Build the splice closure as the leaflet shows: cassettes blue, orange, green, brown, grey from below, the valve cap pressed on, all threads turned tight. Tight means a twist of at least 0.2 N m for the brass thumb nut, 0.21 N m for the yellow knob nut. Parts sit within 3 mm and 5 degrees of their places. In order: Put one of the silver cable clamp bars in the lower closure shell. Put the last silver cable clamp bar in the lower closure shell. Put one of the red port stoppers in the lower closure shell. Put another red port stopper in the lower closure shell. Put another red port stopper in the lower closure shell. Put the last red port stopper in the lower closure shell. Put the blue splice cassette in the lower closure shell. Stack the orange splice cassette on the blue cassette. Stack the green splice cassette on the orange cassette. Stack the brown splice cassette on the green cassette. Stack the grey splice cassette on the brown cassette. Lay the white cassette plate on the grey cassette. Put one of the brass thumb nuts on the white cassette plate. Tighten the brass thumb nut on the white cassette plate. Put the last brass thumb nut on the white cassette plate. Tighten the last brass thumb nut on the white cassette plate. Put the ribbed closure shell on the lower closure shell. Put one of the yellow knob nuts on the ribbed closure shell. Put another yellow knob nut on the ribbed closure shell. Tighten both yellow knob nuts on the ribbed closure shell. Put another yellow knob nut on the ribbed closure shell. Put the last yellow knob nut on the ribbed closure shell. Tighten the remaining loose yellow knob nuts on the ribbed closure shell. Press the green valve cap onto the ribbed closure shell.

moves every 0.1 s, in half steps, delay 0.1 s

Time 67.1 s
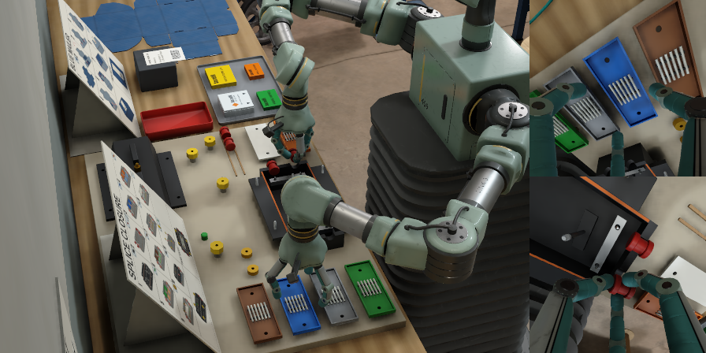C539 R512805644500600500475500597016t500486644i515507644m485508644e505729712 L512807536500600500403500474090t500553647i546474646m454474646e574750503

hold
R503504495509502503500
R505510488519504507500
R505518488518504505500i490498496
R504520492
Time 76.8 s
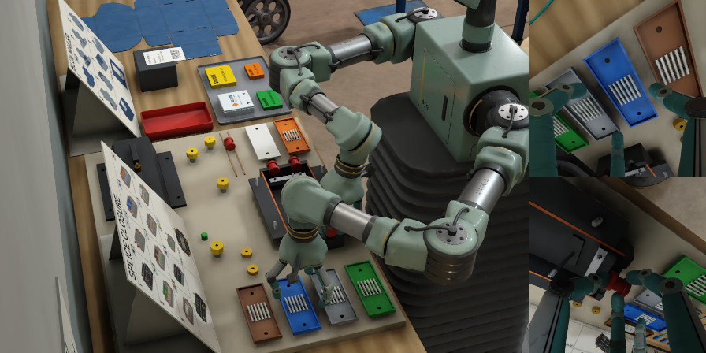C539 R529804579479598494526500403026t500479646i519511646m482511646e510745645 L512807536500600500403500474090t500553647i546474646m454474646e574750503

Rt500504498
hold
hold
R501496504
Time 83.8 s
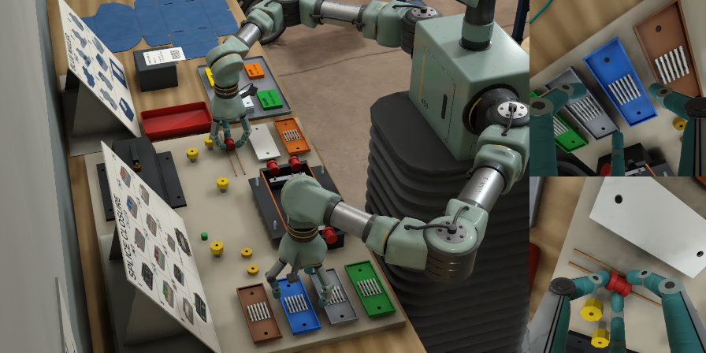C539 R470816675500600500525500403025t500480646i518510646m481510646e511749732 L512807536500600500403500474090t500553647i546474646m454474646e574750503

Rt500503499m508498497
Rt500501500i495498498m506499498
hold
R502494499
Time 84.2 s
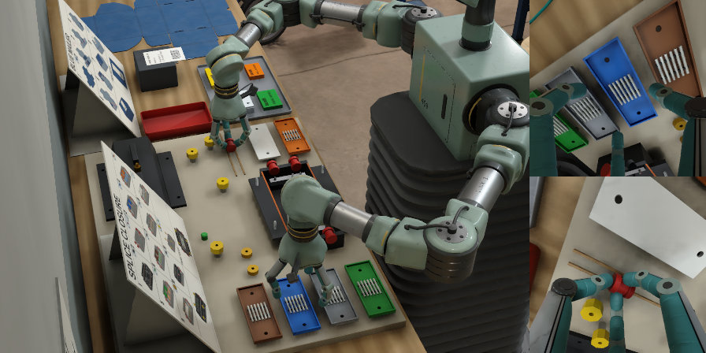C539 R470816675500600500525500403017t500484644i515507644m485507645e511749732 L512807536500600500403500474090t500553647i546474646m454474646e574750503

R502480499
R503462495
R515448472
R528442443
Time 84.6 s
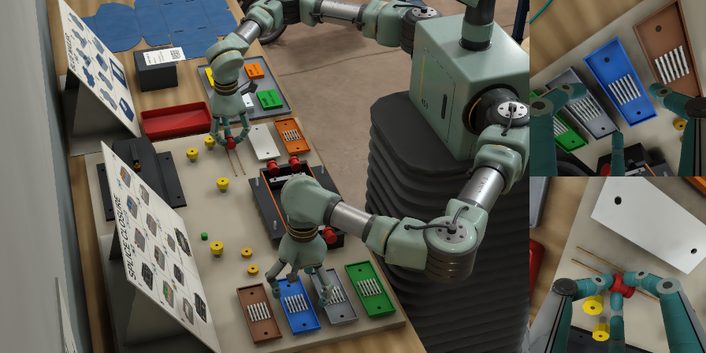C539 R470813674500600500525500403017t500485644i516507645m485507645e511747732 L512807536500600500403500474090t500553647i546474646m454474646e574750503

R545444409
R554446385
R561452372i494499498
R564456367
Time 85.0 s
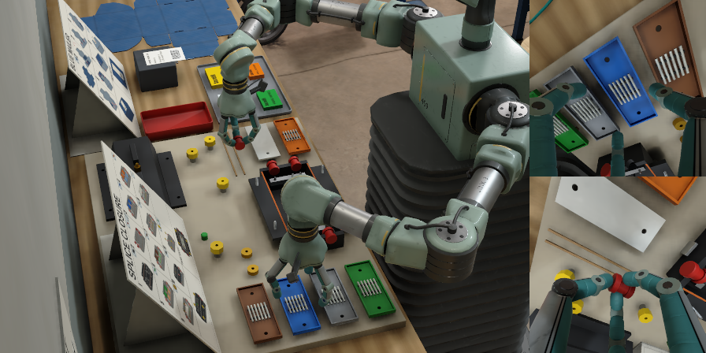C539 R478803658500600500525500403017t500485644i516507645m485507645e507743724 L512807536500600500403500474090t500553647i546474646m454474646e574750503

R563468365
R565480365
R564488363
R565494365
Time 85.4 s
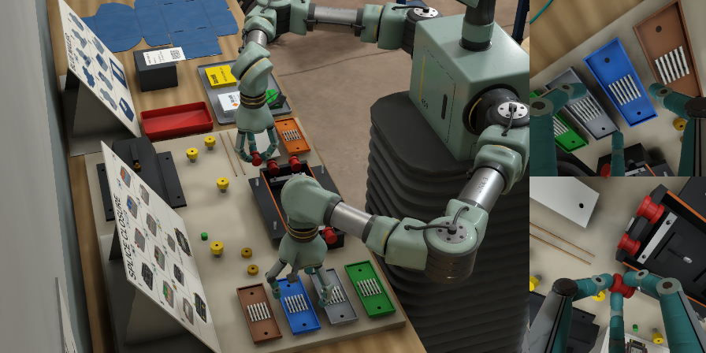C539 R490798630500600500525501403017t500485644i515508645m485507645e501740700 L512807536500600500403500474090t500553647i546474646m454474646e574750503

R564500363
R565504365
R565510365
R566514367
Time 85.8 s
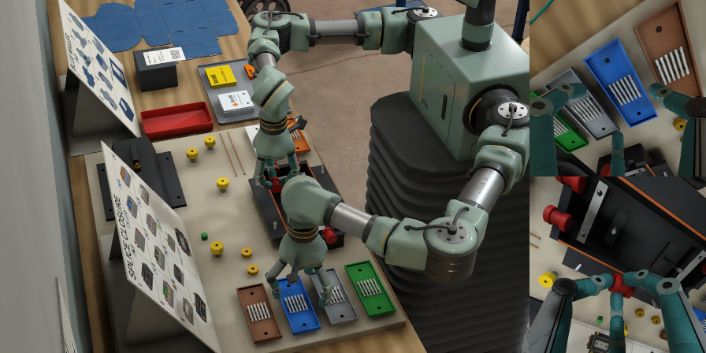C539 R500798608500600501525501403017t500485644i515508645m485507645e500741681 L512807536500600500403500474090t500553647i546474646m454474646e574750503

R564520367
R561524372498498501500
R553522394m506498498
R540516421t500503499i492498497m507497497
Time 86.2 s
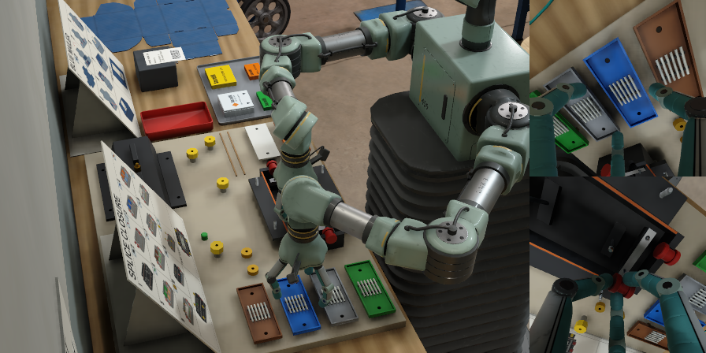C539 R512803582500600501526501403017t500485644i515508645m485507645e507745652 L512807536500600500403500474090t500553647i546474646m454474646e574750503

R524508457i491497496m509497496
Rt500501500i494499498m506499498
R502498499i495499498
hold
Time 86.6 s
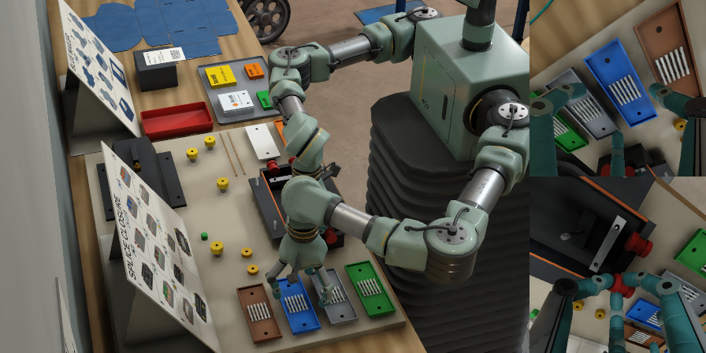C539 R515804576500600500526500403017t500485645i515508645m485507645e509746646 L512807536500600500403500474090t500553647i546474646m454474646e574750503

Rm505499498
Rt500500499i496500498
Ri496500499
Rm504500499
R502496506t500501500i495499498m505499498
